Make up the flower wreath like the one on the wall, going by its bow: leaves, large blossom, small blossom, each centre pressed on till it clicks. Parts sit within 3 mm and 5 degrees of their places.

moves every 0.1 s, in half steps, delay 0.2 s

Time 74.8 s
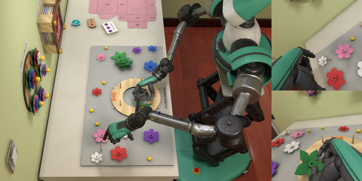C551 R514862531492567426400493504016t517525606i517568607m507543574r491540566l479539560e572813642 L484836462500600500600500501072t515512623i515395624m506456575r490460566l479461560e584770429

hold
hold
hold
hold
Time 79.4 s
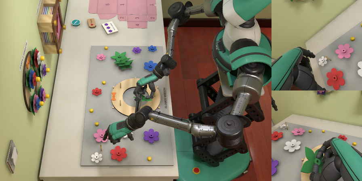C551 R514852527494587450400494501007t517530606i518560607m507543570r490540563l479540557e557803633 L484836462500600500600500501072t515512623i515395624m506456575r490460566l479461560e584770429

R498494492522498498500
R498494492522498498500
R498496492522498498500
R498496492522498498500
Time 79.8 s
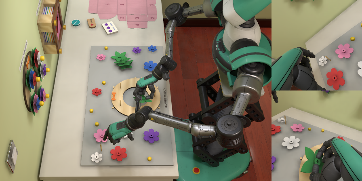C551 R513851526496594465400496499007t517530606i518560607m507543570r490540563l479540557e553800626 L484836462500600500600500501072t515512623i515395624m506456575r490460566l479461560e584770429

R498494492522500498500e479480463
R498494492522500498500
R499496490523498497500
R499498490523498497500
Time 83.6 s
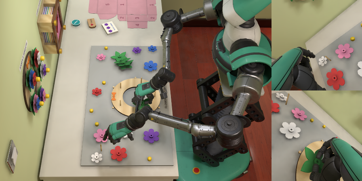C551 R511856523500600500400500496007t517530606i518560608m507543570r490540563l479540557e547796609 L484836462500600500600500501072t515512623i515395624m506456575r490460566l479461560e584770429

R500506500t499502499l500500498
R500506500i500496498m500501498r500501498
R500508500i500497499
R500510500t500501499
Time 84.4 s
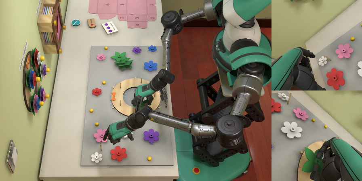C551 R511858522499600500400499494006t517532606i518560608m507544568r490542560l478540554e548798608 L484836462500600500600500501072t515512623i515395624m506456575r490460566l479461560e584770429

hold
hold
hold
Ri501496498
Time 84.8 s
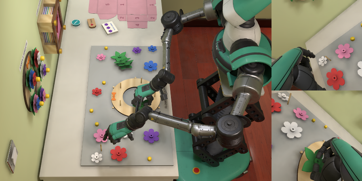C551 R511859522499600500400499494006t517532606i518560608m507544568r490542560l478540554e548798608 L484836462500600500600500501072t515512623i515395624m506456575r490460566l479461560e584770429

hold
hold
R502496501e496492503
R502488501
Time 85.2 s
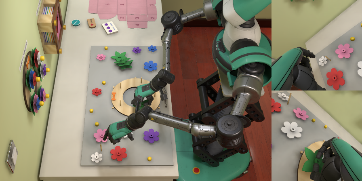C551 R511859522499600500400499494006t517532606i519560608m507544568r490542560l478540554e548798608 L484836462500600500600500501072t515512623i515395624m506456575r490460566l479461560e584770429

R499488502
hold
hold
hold
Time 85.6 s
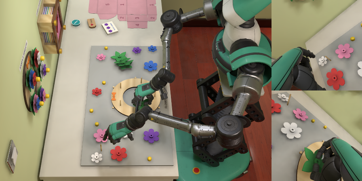C551 R511857523499600500400499494006t517532606i519559608m507544568r490542560l478540554e547796609 L484836462500600500600500501072t515512623i515395624m506456575r490460566l479461560e584770429

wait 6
R503498499500504500500
R503498499502508501500
R503500499
R500504500
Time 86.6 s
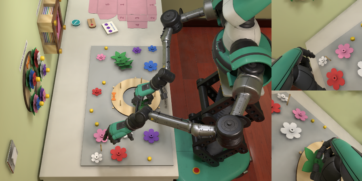C551 R511857523499600500400499496006t517532606i519559608m507544568r490542560l478540554e547796608 L484836462500600500600500501072t515512623i515395624m506456575r490460566l479461560e584770429

R499506502
R499508502
R502510501
R502510501
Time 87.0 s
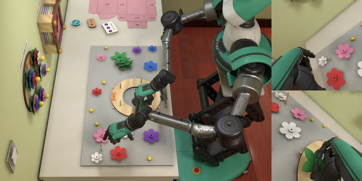C551 R511858523499600501400499498006t517532606i519559608m507544568r490542560l478540554e547797607 L484836462500600500600500501072t515512623i515395624m506456575r490460566l479461560e584770429

R500506500
hold
hold
L500500500
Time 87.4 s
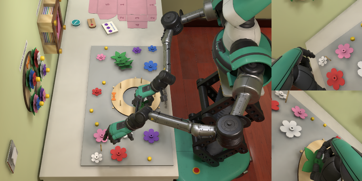C551 R512859523499600501400499498006t517531606i519559608m507544568r490542560l478540554e548798607 L484836462500600500600500501072t515512623i515395624m506456575r490460566l479461560e584770429

hold
hold
hold
hold
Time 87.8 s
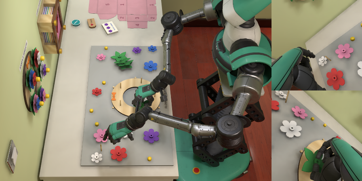C551 R512859523499600501400499498006t517531606i519559608m507544568r490542560l478540554e548798607 L484836462500600500600500501072t515512623i515395624m506456575r490460566l479461560e584770429

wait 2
R500508500i500498499r500500501
R500518500m500499501l501500501
R500528500r500499501
R500532500499500502500m500499502r500499501
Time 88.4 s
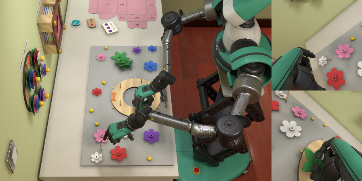C551 R511861523499600501400499498006t517531606i519559608m507544568r490542560l478540554e548798607 L484836462500600500600500501072t515512623i515395624m506456575r490460566l479461560e584770429

R500530500t501500500r500499501l500500501
R501526498i500499500m500500502r500500502
R501520498l500500502
R499512497t499500499m500500502
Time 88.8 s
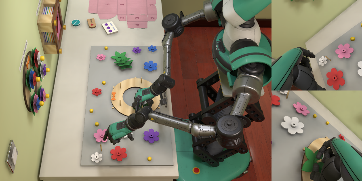C551 R511867523498600500400498498005t517531606i518559608m507543569r490541562l478540556e550801606 L484836462500600500600500501072t515512623i515395624m506456575r490460566l479461560e584770429

R498504499
Rt499500500e497492501
Ri500499499
hold
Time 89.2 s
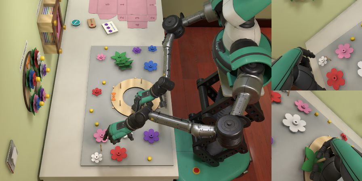C551 R511869522498600500400498498006t517531606i518559608m507543571r490541563l478540557e550801606 L484836462500600500600500501072t515512623i515395624m506456575r490460566l479461560e584770429

Rr500499501
hold
hold
hold
hold
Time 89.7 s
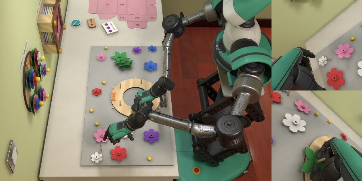C551 R511869522498600500400498498006t517530607i518560608m507543571r490540564l478540557e550801606 L484836462500600500600500501072t515512623i515395624m506456575r490460566l479461560e584770429

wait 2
R500498500500496500500
R500496500500494500500
R500496500500494500500
R500498500500494500500
R500500500
